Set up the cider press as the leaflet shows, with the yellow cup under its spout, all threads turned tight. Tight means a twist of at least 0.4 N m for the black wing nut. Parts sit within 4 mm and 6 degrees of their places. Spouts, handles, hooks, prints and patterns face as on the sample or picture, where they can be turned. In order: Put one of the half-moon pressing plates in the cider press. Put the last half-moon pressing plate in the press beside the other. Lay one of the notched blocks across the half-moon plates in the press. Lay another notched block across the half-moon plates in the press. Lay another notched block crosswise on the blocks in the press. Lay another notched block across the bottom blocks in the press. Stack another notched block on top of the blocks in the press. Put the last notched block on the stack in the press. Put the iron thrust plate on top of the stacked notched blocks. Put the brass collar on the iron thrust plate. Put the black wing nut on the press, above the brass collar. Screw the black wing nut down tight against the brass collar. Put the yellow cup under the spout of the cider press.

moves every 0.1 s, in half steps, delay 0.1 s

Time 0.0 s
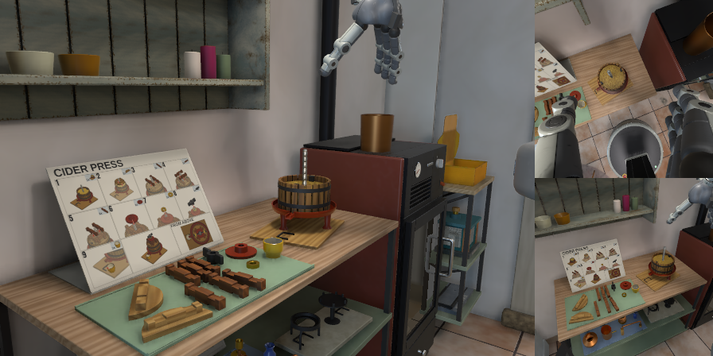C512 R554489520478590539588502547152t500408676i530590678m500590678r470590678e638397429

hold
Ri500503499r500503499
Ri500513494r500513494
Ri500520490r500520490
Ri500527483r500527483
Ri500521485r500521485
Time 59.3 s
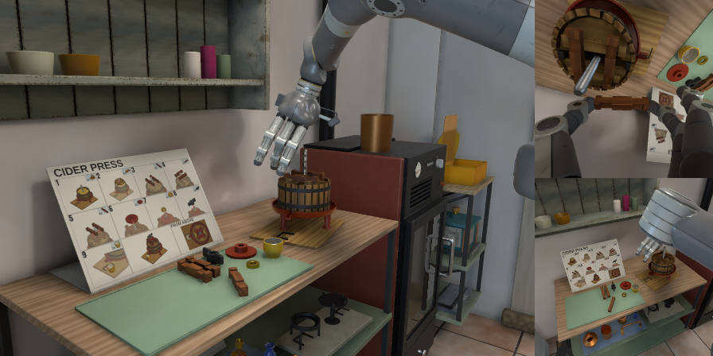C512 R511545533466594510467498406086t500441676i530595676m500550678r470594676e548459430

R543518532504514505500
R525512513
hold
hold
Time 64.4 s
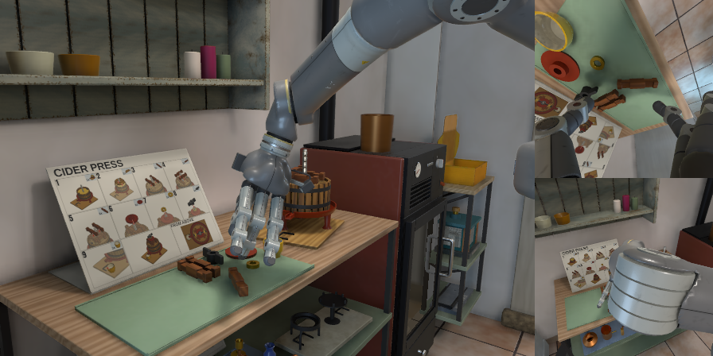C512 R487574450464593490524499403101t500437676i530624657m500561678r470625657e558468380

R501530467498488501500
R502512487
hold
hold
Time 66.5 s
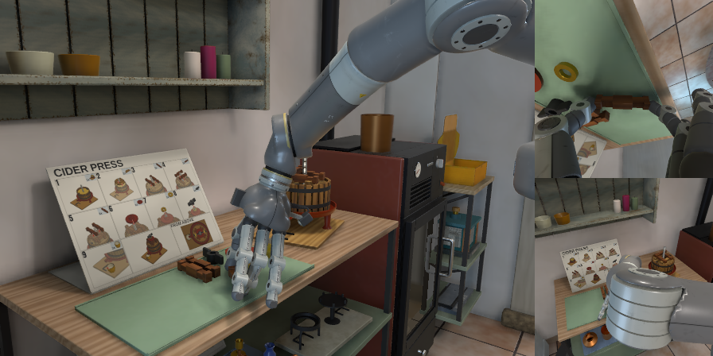C512 R487586446465593488530499405086t500442676i530613667m500551678r470610669e556475380

R500462500i500492505r500498501e509480492
R500456500i500493504r500497502
R502460499i500493504r500496502
R501476502
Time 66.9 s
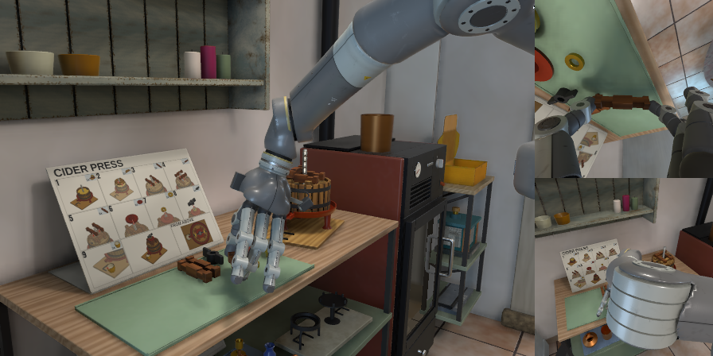C512 R487578446464593488530499405086t500442676i530604672m500551678r470607671e558470379

hold
Ri500497501r500496502
hold
R503496503500502500500i500498501r500495502
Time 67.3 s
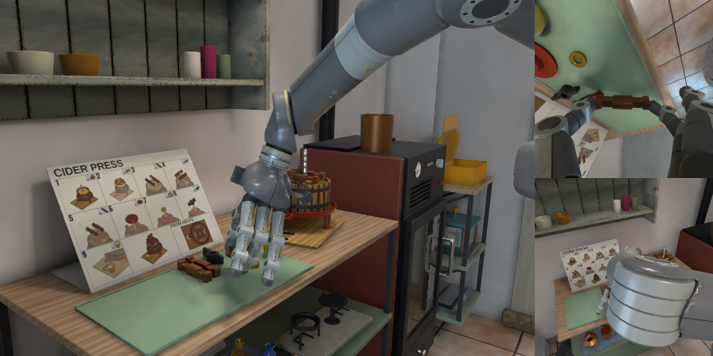C512 R487576446465593488530499405086t500442676i530598675m500551678r470602673e558468379

R516478515500510500500i500497501r500496502
R530458532498516501500r500496502
R546450553500520503500r500496502
R557452570500520503500e506466513
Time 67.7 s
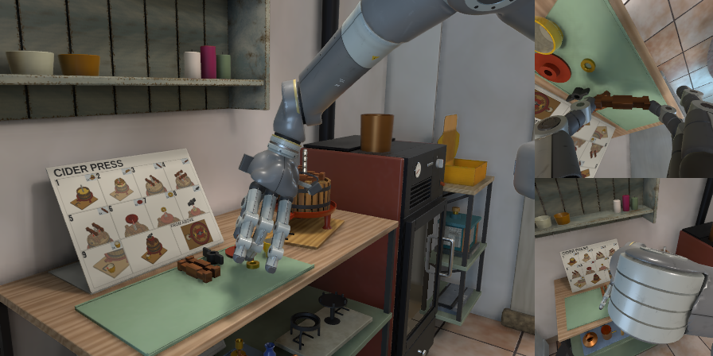C512 R493568453462592491519499402086t500442676i530595676m500552678r470597676e560462380

R561456574500520503500e501470523
R559460578500518503500e496468532
R557464582500516503500e493470541
R557468585500516500500
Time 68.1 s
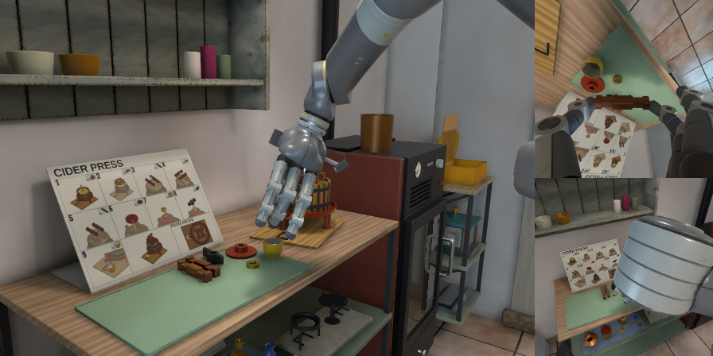C512 R505560468459591496507499400086t500442676i530595676m500552678r470595676e560457384

R557468585500516500500
R554470588501516502500
R550472589500518500500
R548474590500518500500e485490560
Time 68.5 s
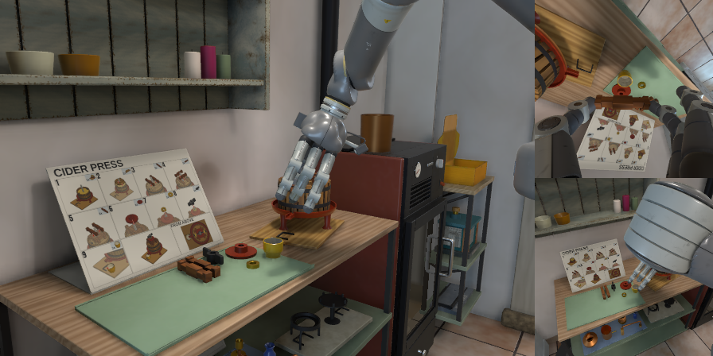C512 R517553488458591501494499400086t500442676i530595676m500552678r470595676e558451396

R545474593500518500500e484496561
R542476595502518499500
R535478596500518497500
R529482599500520497500
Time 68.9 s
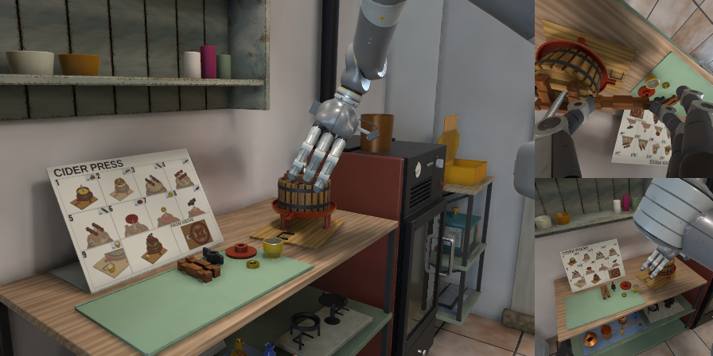C512 R527548508459591507480498402086t500442676i530595676m500552678r470595676e555449410

R523488601500524497500
R517496596499524496500
R508508577499522496500
R501514554502518499500
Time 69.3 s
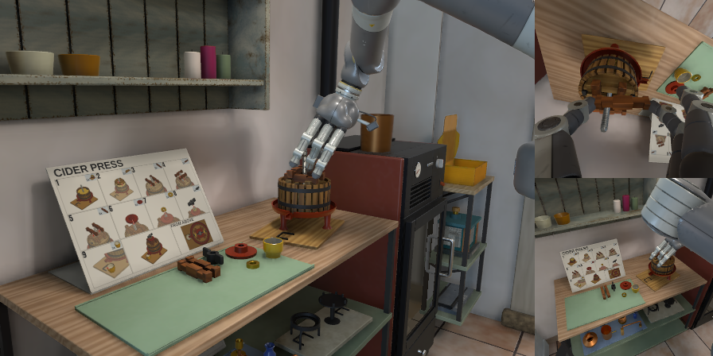C512 R532546530463592512464498407086t500442676i530595676m500552678r470595676e552452426

R498510525503510500500
R498502507
hold
R502500499
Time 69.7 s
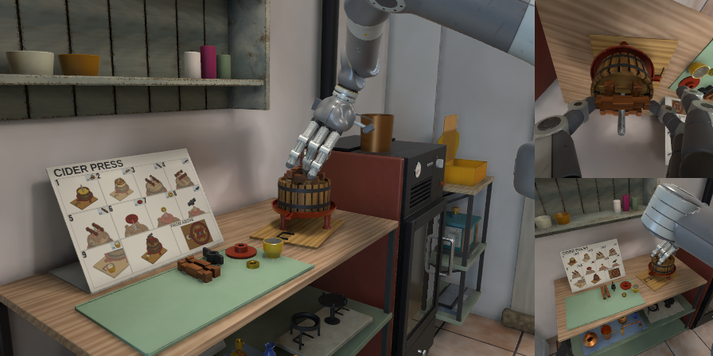C512 R531548535465592515458499409086t500442676i530595676m500552678r470595676e550457431

hold
hold
R500504500500502503500
R500510500500504506500e496510498
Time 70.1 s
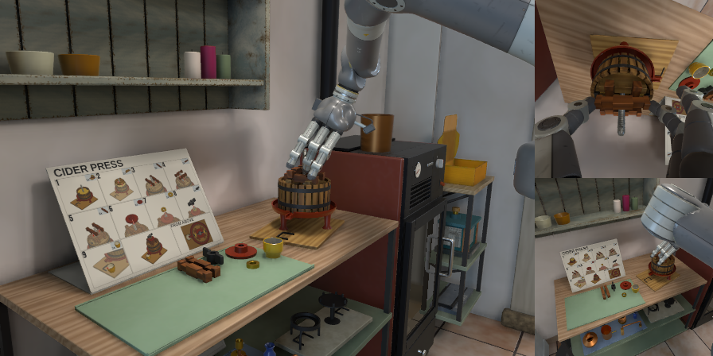C512 R532548535464592515458499409086t500442676i530595676m500552678r470595676e550457430

R503512500
R503512500
R500514500
R500516500
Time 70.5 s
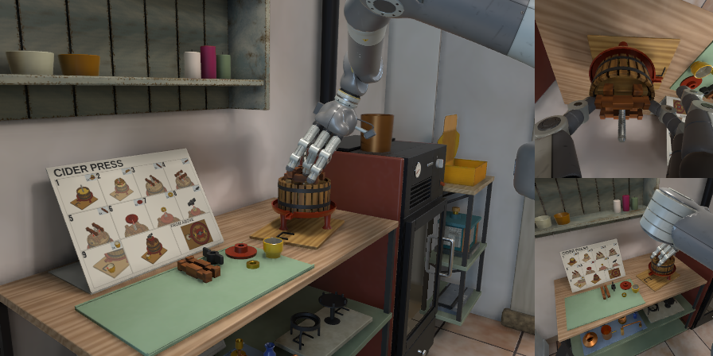C512 R532551535463591516456498410086t500442676i530595676m500552678r470595676e549458431

R500510500
hold
hold
R500502500
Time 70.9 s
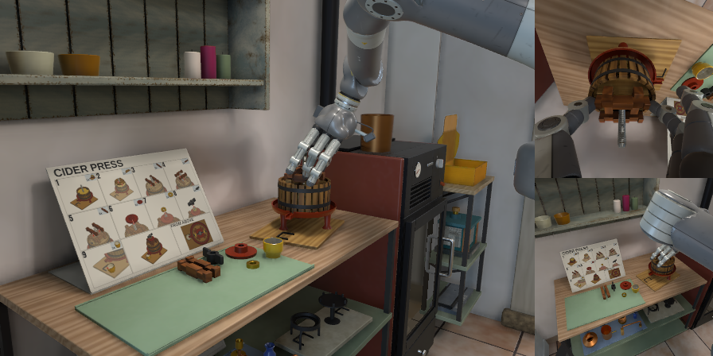C512 R532552535462591516456497410086t500442676i530595676m500552678r470595676e548459431

Rt500513500m500481498
Rt500504500m500494500
Rt500499500m500501500
Rt500498500m500502500
Rt500497500m500503500
R500500500
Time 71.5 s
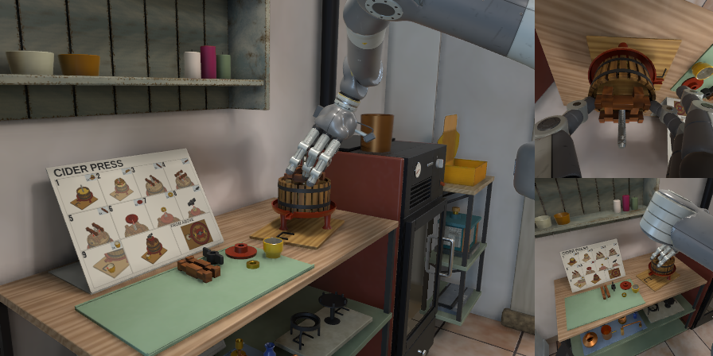C512 R532553535463591516456497410091t500440676i530595676m500554678r470595676e548459431

hold
Rt500496500i500511494m500507500r500511494
R500498500t500495500i500517491m500509500r500517491
Ri500517490r500517490
R500494500t500498500i500516490r500515489
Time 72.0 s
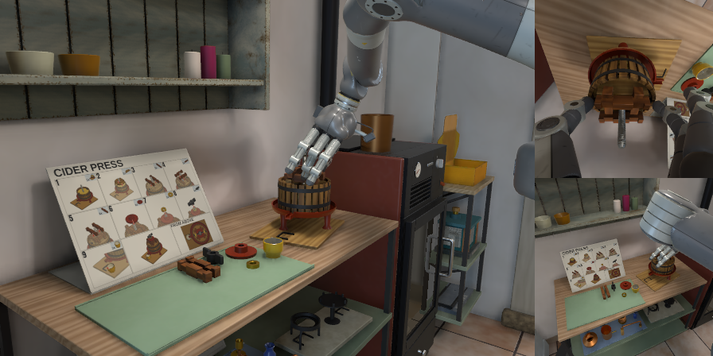C512 R532552535463591516456498410103t500435676i530607670m500562678r470608670e548459431

R499470498500498500500i500513490r500511491
R493444495500494500500t500494500i500511491m500498500r500511491
R478424490500486500500t500500499
R462418483500476500500m500499500
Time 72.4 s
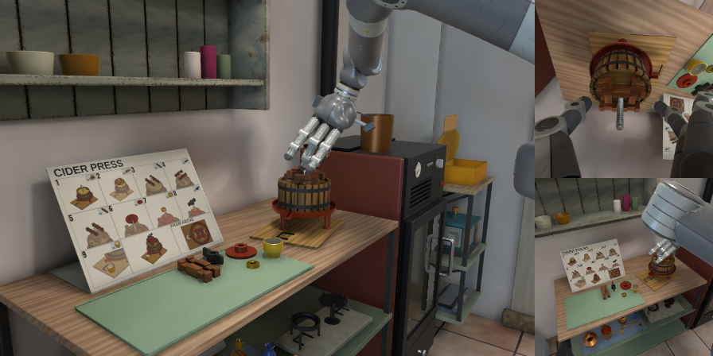C512 R531544535462591515460498409108t500431676i530620661m500563678r470622659e550455430

R446434470499470498500t500507500i500503498m500493500r500499501
R435456461499468498500t500504500i500503497m500499500r500501499
R426480450500466497500t500505500i500502498m500493500r500499501e505492485
R422498440502464499500t500501500i500502498m500502500r500501499e498502483
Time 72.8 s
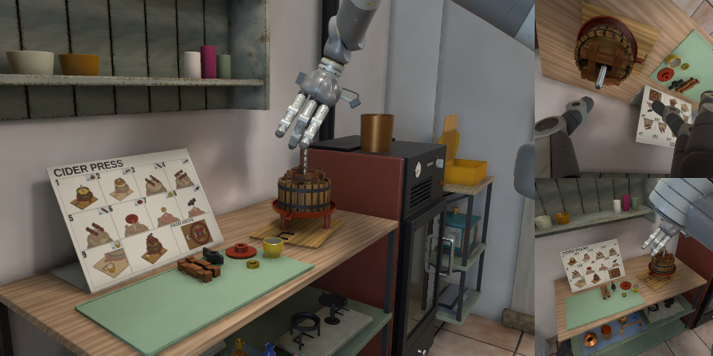C512 R518531527461592506482498402100t500436676i530623658m500559678r470624658e555446428

R423518432500464500500e496506483
R427528431498466501500r500501499e494510484
R433536431498468501500
R437542430500470500500
